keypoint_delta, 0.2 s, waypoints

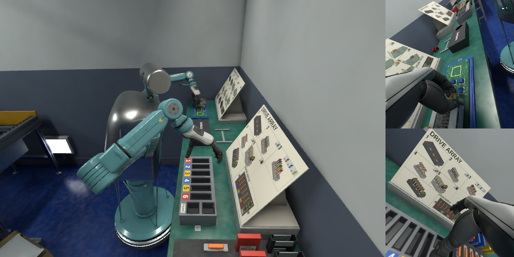R 25 460 558, 0 100 0, 98 0 -19, 96, tips 15 -12 123, 21 106 124, 4 106 125. L 9 638 1472, 0 100 1, -59 -1 81, 14, tips 16 -32 124, 24 -61 125, 6 -62 125. Base. Camera 701, -1 52 86, 100 3 0

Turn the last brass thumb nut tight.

R500500500t500500500i500500500 L502499501511500489486500507t501487496i499508497m500505498 B500500500
